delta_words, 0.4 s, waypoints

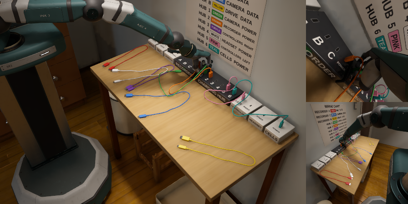R 199 855 1101, 25 93 -25, 84 -9 53, 5, tips 16 33 106, 20 60 108, 6 46 60. Base. Camera 897, -3 68 73, 100 5 0

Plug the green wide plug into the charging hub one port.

R right 0 tipleft 1 close 5t503510495i501488493m500499503 B499500500
